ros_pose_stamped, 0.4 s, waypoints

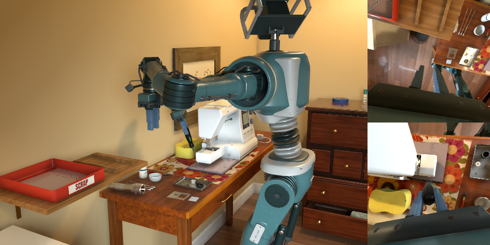R 511 -191 947, -27 -18 -95, -34 94 -8, 25. L 358 328 1095, 1 0 -100, 1 -100 0, 24. Base. Camera -365 1397 1382, 48 -85 -21, -87 -49 -2
right_pose: {position: {x: 0.5109, y: -0.1910, z: 0.9474}, orientation: {x: 0.167, y: -0.972, z: 0.065, w: 0.152}}
right_gripper: {position: 0.0253}
left_pose: {position: {x: 0.3583, y: 0.3279, z: 1.0952}, orientation: {x: 1.000, y: 0.003, z: 0.003, w: 0.002}}
left_gripper: {position: 0.0243}
base: {forward: 0.0000, left: 0.0000, turn_left: 0.000}

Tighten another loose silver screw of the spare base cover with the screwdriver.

right_pose: {position: {x: 0.5105, y: -0.1903, z: 0.9443}, orientation: {x: -0.272, y: -0.948, z: 0.125, w: 0.107}}
right_gripper: {position: 0.0003}
left_pose: {position: {x: 0.3583, y: 0.3275, z: 1.0950}, orientation: {x: 1.000, y: 0.003, z: 0.003, w: 0.002}}
left_gripper: {position: 0.0248}
base: {forward: -0.0002, left: -0.0001, turn_left: 0.000}
